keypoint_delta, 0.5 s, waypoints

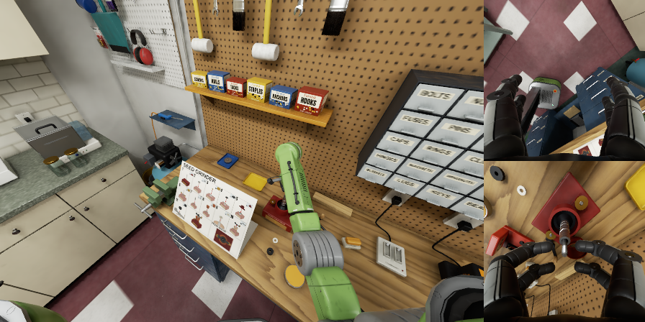R 218 615 461, 20 98 3, -14 0 99, 30, tips 18 -23 131, 18 23 131, -18 22 130, -18 -22 130. L -671 549 35, 0 100 0, -19 0 98, 126, tips 18 74 147, 18 -74 147, -18 -74 147, -18 74 147. Base. Head -2 42. Camera 800, 0 66 75, 100 0 0

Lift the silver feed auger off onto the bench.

R504528502503499495503499504t500500500i500500500m500500500r500500500 L500500500 B500500500
